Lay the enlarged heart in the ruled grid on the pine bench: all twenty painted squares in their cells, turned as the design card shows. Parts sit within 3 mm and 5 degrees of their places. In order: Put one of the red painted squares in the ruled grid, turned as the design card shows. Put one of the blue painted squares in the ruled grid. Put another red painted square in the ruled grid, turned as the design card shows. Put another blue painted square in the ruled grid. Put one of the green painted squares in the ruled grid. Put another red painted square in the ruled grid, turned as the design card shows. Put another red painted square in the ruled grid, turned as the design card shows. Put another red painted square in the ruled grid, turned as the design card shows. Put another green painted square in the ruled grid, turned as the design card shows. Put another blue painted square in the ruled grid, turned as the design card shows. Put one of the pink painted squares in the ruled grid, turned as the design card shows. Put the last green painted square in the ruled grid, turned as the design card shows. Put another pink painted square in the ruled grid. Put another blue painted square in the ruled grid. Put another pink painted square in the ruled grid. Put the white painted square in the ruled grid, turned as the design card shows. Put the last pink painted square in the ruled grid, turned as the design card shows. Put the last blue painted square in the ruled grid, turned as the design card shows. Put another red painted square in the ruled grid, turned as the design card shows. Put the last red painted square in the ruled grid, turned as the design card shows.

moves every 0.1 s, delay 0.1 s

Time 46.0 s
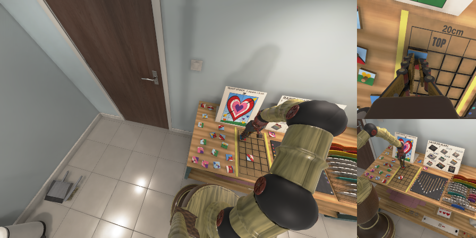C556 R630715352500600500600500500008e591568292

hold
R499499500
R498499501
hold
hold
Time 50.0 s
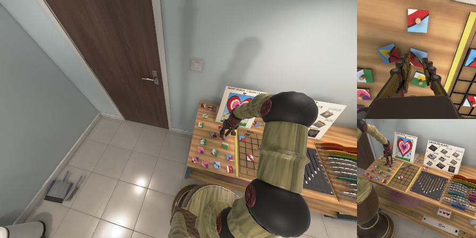C556 R590715356500600500600500495027e570562294

hold
R501505498
R501511498500500500473
R501512498
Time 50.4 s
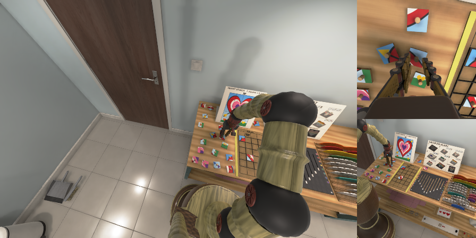C556 R591716356500600500600500495027e571563295

R501508499
hold
hold
R500498499
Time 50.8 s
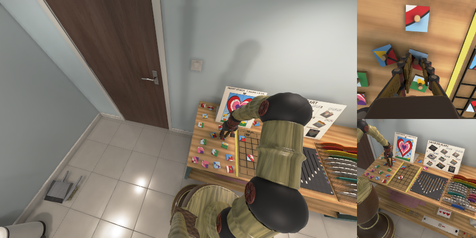C556 R591720355500600500600500495018e571566296

hold
hold
hold
R503486498
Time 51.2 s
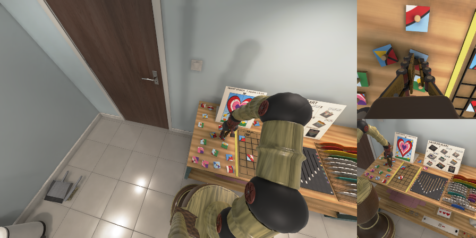C556 R591720356500600500600500495009e571566297

R508474495500501500500
R524471487500508500500
R540478477500517500500
R550487472500527501500
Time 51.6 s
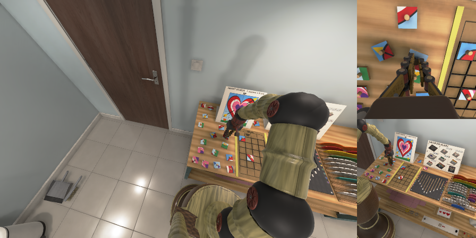C556 R598711352500600500599500487009e573560291

R553493471500534500500
R554498470499536499500
R553498470499536499500
R553499470499537499500
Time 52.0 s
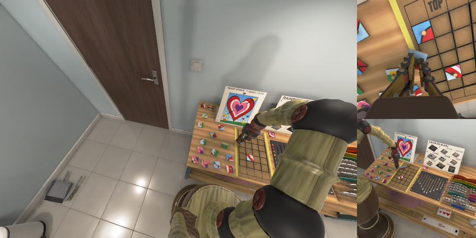C556 R620709340499600501581501441008e583558284

R553499470499537499500
R553499471499537499500
R553500472499535499500
R550503473499530499500
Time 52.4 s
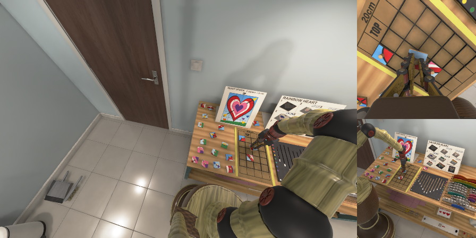C556 R643709328499600500538501408008e595560278

R543507476500522499500
R529513483500512498500
R514515491
R503510497
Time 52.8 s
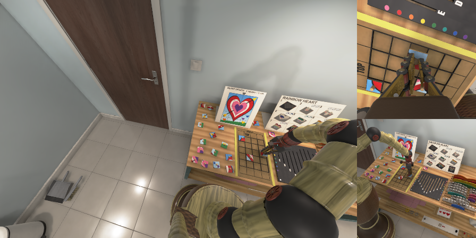C556 R658713319499600500512501401008e605564274

hold
R498498500500500500500
hold
hold
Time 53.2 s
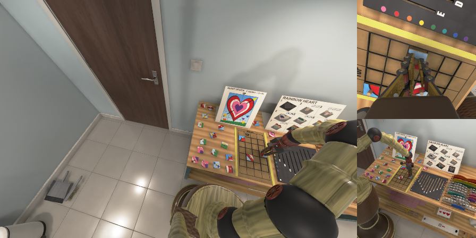C556 R659715319500600500512500401008e606566275

hold
hold
R498498500
hold
R498498500
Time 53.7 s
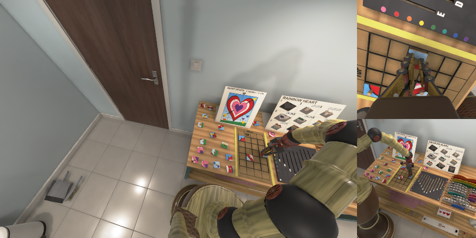C556 R659715319500600500512500401008e606566275

hold
hold
hold
R501501499500501500500
R502503499500502500500
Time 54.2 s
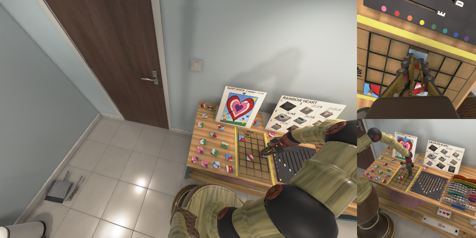C556 R659715319500600500512500401008e606566275

R501505499500502499500
R500505499
R498504499
R499502499500500500518
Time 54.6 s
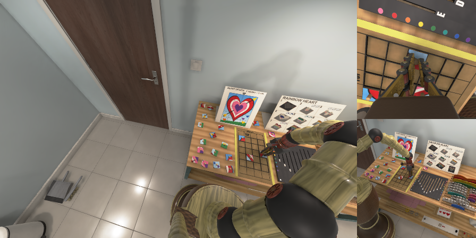C556 R660718319500600500510500400008e607568276

R499500500
hold
hold
R499500499
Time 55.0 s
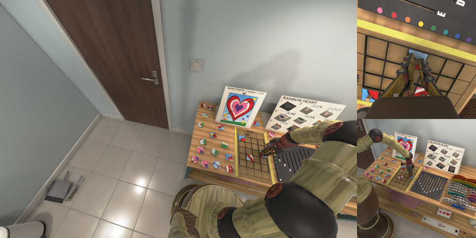C556 R660719319500600500509500400011e608569276

hold
hold
hold
hold
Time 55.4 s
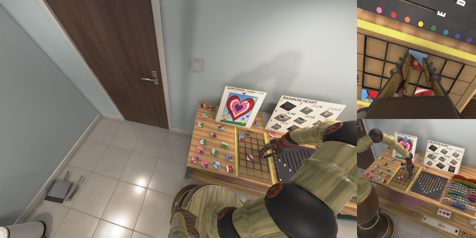C556 R660719319500600500509500400027e608569276

hold
R494487500
R486477499500499500500
R469478497500496500500
R453487495500491500500
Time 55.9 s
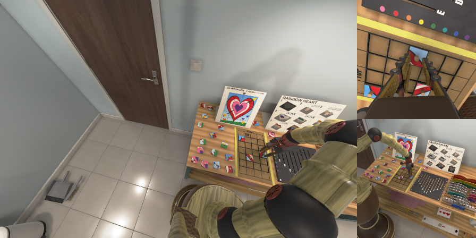C556 R657714319500600500510500401027e604565274

R445493495500486500500
R443496496500483500500
R443498496500481501500
R443499495500481501500
